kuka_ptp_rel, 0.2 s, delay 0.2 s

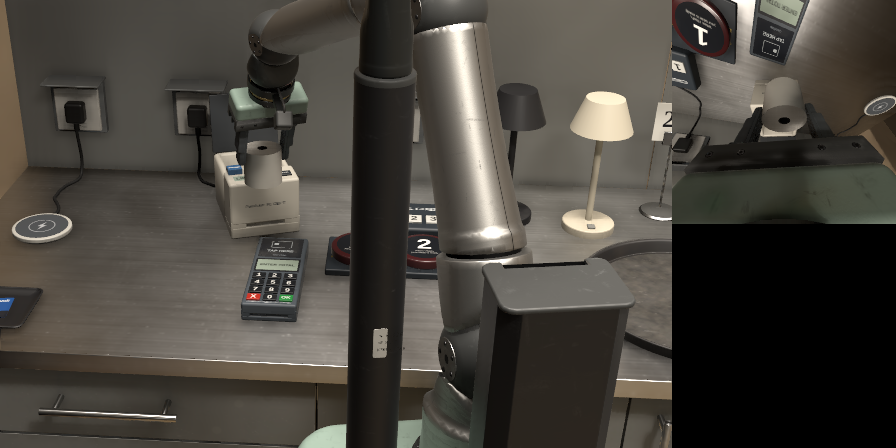R joints -11 21 17 95 -14 45 20, 581 227 183, 35 9 -93, -25 97 0, 59. Torso joints 525. Base. Camera -839 284 790, 88 -11 -46, -12 -99 1

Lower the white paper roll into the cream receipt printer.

PTP_REL {A1 -0.18, A2 6.87, A3 -0.24, A4 -10.76, A5 -1.06, A6 3.90, A7 0.14}
GRIP(49.2)
